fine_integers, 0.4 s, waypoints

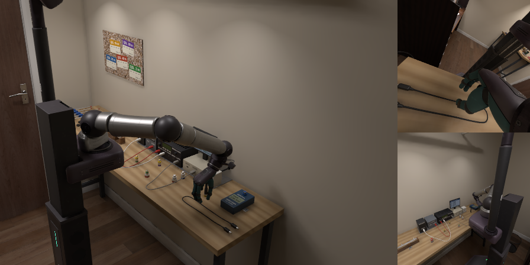R 382 -346 87, -5 -12 -99, -98 21 3, 26, tips 15 26 125, 24 67 126, 6 67 126, -10 40 66, -21 39 59. Base. Camera -537 -1285 969, 62 67 -40, 74 -67 4
38229,-34560,8739,19097,-23503,880,2614,1490,2609,12481,2353,6728,12563,637,6717,12595,-983,4026,6601,-2112,3867,5924,0,0,0

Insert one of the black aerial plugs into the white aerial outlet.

38238,-34623,8709,19100,-23504,873,2619,1503,2587,12484,2357,6734,12562,640,6724,12592,-1000,4041,6654,-2086,3871,5930,10,-9445,-8
